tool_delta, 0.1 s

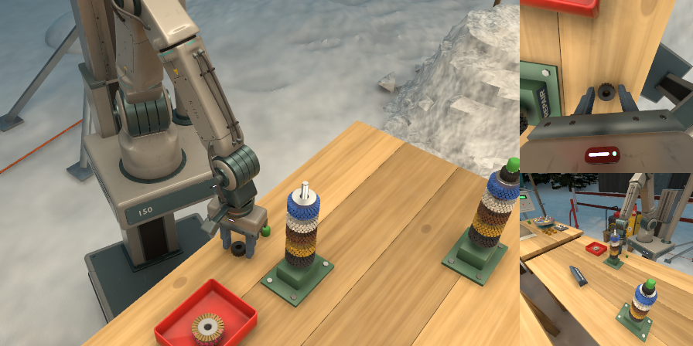R -41 856 726, 0 100 1, -89 0 45, 44. Camera 869, 0 67 75, 100 0 0

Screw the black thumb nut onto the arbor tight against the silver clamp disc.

R500500500500500500460
